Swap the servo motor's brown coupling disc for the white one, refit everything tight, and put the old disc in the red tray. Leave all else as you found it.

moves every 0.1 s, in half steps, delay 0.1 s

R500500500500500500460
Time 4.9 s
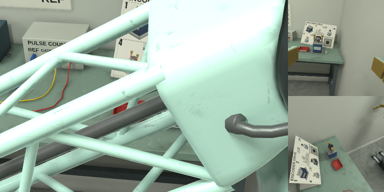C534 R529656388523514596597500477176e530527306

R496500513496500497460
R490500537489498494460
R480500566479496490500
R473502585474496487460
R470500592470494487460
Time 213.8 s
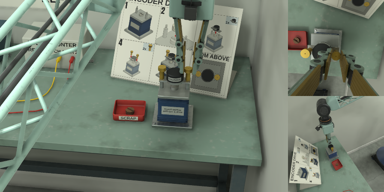C534 R533680554500600500599500484024e489564449

R500502500500432500500
R500502500500420500500
R500500498500418500500
R500500500500418500500
R500500500500418500500
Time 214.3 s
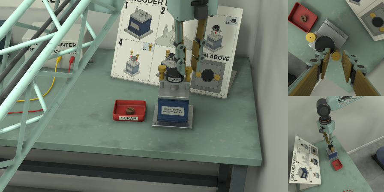C534 R533680554500600500584500553032e489564449

R500500500500420500500
R500500500500420500500
R500500500500420500500
R500500500500418500500
R500500500500418500500
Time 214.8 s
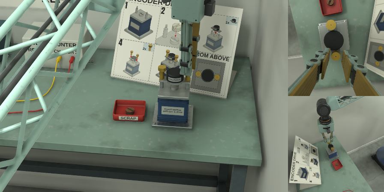C534 R533680554500600500532500595032e489564449

R500500500500418500500
R500500500500420500500
R500500500500420500500
R500502500500418500500
R500500500500418500500
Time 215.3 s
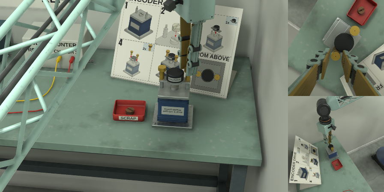C534 R533680555500600500457500590032e489564449

R500500500500420500500
R500500500500420500500
R500500500500418500500
R500498500500418500500
R500500500500420500500
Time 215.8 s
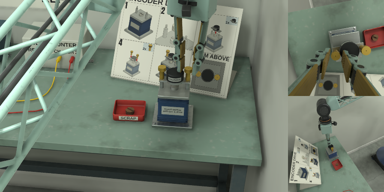C534 R533680555500600500406500535032e489564449

R500500500500420500500
R500500500500418500500
R500500500500418500500
R500500500500418500500
R500500500500420500500
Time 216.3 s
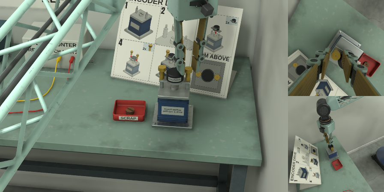C534 R533680554500600500408500460032e489564449

R500500500500420500500
R500500500500418500500
R500500500500418500500
R500500500500420500500
R500500500500420500500
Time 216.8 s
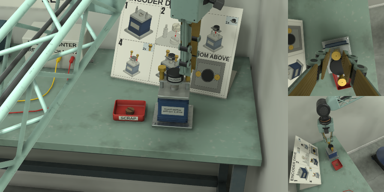C534 R533680555500600500462500408032e489565449

R500500500500418500500
R500498500502418500500
R500500500502420500500
R500500498500420500500
R500502500500418500500
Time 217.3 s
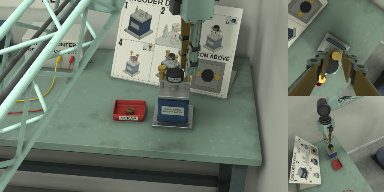C534 R533680554500600500536500407032e489564449

R500500500500418500500
R502498500500424500500
R500500500500454500500
R500502500500484500500
hold
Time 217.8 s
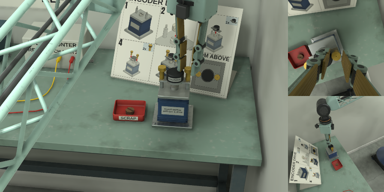C534 R533680554500600500582500443032e489564449

hold
R500500500500504500468
R500500500500512500500
R500500500500538500500
R500500500500564500500
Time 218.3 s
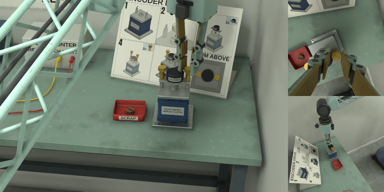C534 R533680554500600500578500437023e489564449

R500500500500576500500
R500500500500580500500
R500500500500578500500
R500500500500578500500
R500500500500578500500
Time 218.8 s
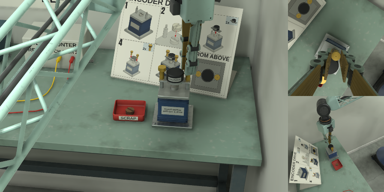C534 R533680554500600500518500402022e489564449

R500498502500578500500
R500500502500578500500
R500500502500578500500
R500500502500578500500
R500498502500578500500
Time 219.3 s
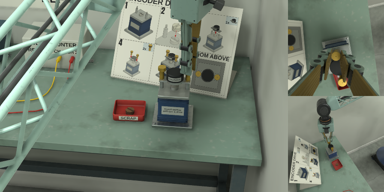C534 R533680554500600500447500415022e489564449

R500498502500578500500
R500498502500578500500
R500498502500578500500
R500498502500578500500
R500498502500578500500
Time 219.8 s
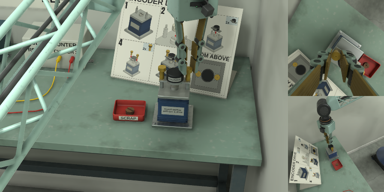C534 R533680554500600500404500472022e489564449

R500498502500578500500
R500498502500578500500
R500498502500578500500
R500498502500578500500
R500498502500578500500
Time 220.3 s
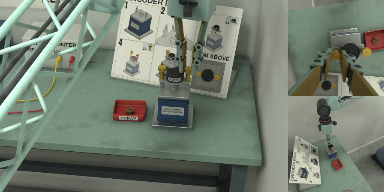C534 R533680554500600500410500544022e489564449

R500498502500578500500
R500498500500578500500
R500498500500578500500
R500498500500578500500
R500498502500578500500
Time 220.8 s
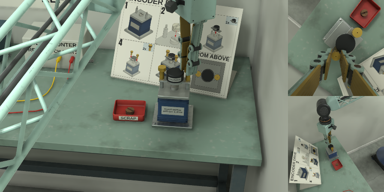C534 R533680554500600500463500593022e489564449

R500498502500580500500
R500498500502580500500
R500498500502580500500
R500498500500582500500
R500500502498580500500
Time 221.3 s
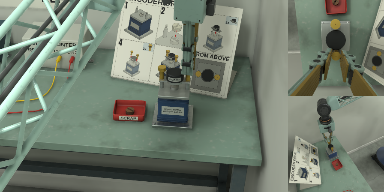C534 R533680554500600500534500594023e489563449

R500500502500580500500
R500500500502576500500
R500500498502548500500
R500500498
R500500500498502500500
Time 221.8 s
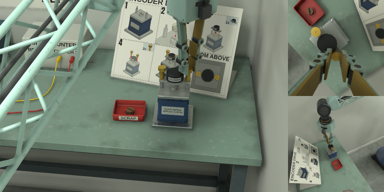C534 R533680555500600501580500560022e489563449

hold
hold
R500500498500530500500
R500500498500558500500
R500500500500572500500
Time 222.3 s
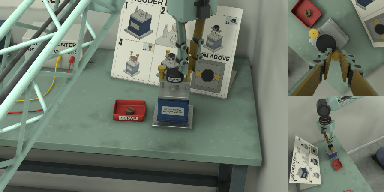C534 R533680554500600500587500549023e489564449

R500500500500568500500
R500500500500542500500
hold
R500500500500502500500
hold
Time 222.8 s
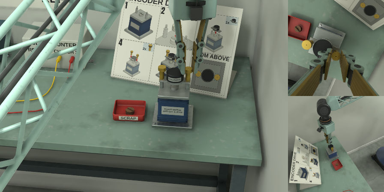C534 R533680554500600500599500513022e489564449

R500500500500502500514
hold
R500498500
hold
R500496500
R500484500500496500500
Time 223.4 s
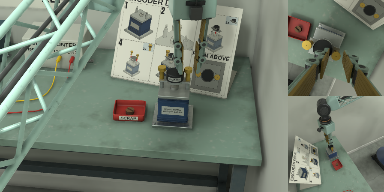C534 R533680554500600500599500512036e489564449

R496468501500488500500
R486466502500470500500
R473478503500452500500
R461490505500440500500
R454492506498436500500
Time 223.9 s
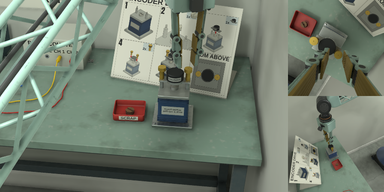C534 R530674555500600501595500533036e487559448

R450498506498434500500
R450504506500436500500
R455504504500436502500
R459508505500440502500
R473516505500454500500
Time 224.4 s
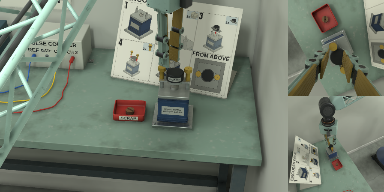C534 R517674556500600500559499581036e480554449

R487520502500468500500
R496524499500484502500
R500528500500496502500
R500518500
hold
